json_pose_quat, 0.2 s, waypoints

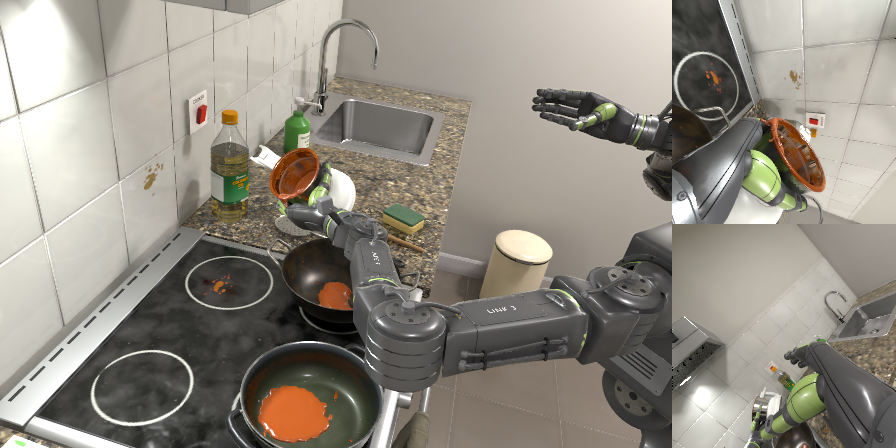R 377 15 1330, 28 96 -5, 95 -27 13, 96, tips 15 -12 123, 21 106 124, 4 106 125, -13 107 122, -28 104 102. L 593 420 1149, 87 -35 34, -49 -65 58, 93, tips 15 7 124, 20 -108 123, 4 -95 126, -13 -94 122, -27 -106 101. Camera -247 886 1641, 71 -47 -52, -50 -86 10
{"right": {"position": [0.377, 0.015, 1.330], "rotation": [0.376, -0.551, -0.472, -0.576], "gripper": 0.096, "thumb": [0.015, -0.012, 0.123], "index": [0.021, 0.106, 0.124], "middle": [0.004, 0.106, 0.125], "ring": [-0.013, 0.107, 0.122], "little": [-0.028, 0.104, 0.102]}, "left": {"position": [0.593, 0.420, 1.149], "rotation": [0.410, 0.569, 0.079, 0.708], "gripper": 0.093, "thumb": [0.015, 0.007, 0.124], "index": [0.020, -0.108, 0.123], "middle": [0.004, -0.095, 0.126], "ring": [-0.013, -0.094, 0.122], "little": [-0.027, -0.106, 0.101]}}

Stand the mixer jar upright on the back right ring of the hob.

{"right": {"position": [0.376, 0.014, 1.330], "rotation": [0.376, -0.550, -0.472, -0.577]}, "left": {"position": [0.611, 0.456, 1.153], "rotation": [0.339, 0.625, 0.014, 0.703], "gripper": 0.078, "thumb": [0.017, -0.044, 0.123], "index": [0.020, -0.080, 0.129], "middle": [0.005, -0.077, 0.124], "ring": [-0.013, -0.087, 0.122], "little": [-0.028, -0.104, 0.103]}}
